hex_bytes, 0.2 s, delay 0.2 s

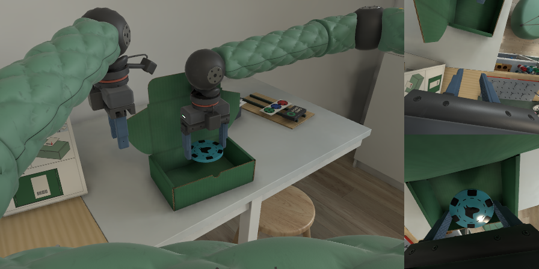R 8 463 689, 1 100 0, 87 -1 49, 89. L -170 357 572, 0 100 0, 49 0 -87, 36. Base. Camera 567, 0 52 85, 100 0 0

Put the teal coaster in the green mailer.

8008008008008008003E58078077FA800800800AB5800800800
